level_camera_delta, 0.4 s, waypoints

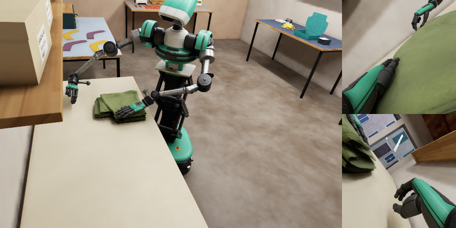R -564 896 1385, -1 71 -71, 39 -65 -66, 13, tips 15 33 124, 23 61 126, 7 61 125, -10 40 66, -21 39 60. L -182 945 1317, -30 94 -17, 83 35 44, 32, tips 56 -103 75, 27 -144 96, 5 -155 100, -18 -144 98, -40 -123 85. Base. Camera 1748, 5 56 83, 100 -9 0

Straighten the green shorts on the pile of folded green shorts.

R500501499501499499501t500499500i500501500m500501500r500500501l500500499 L502506501502500496483t501500500i500512511m499509510r501501502l500500500 B500500500
